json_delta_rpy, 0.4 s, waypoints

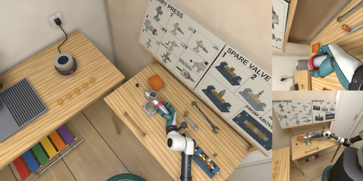R 601 -151 985, 66 75 -1, 65 -57 -51, 62, tips 15 8 125, 21 85 126, 4 85 125, -13 85 122, -27 85 110. Base. Camera 183 -70 1968, 45 6 -89, 12 -99 0

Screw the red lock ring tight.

{"arm": {"position": {"x": 1.3, "y": -0.3, "z": -2.1}, "rotation": {"roll": 15.4, "pitch": 16.1, "yaw": 1.9}, "grip": 0.42, "thumb": {"thumb_x": 0.3, "thumb_y": 13.8, "thumb_z": -0.9}, "index": {"index_x": -0.7, "index_y": -6.6, "index_z": -0.9}, "middle": {"middle_x": -0.1, "middle_y": -4.2, "middle_z": -0.5}, "ring": {"ring_x": 0.0, "ring_y": -5.0, "ring_z": 0.0}, "little": {"little_x": -0.3, "little_y": -4.3, "little_z": -1.7}}}
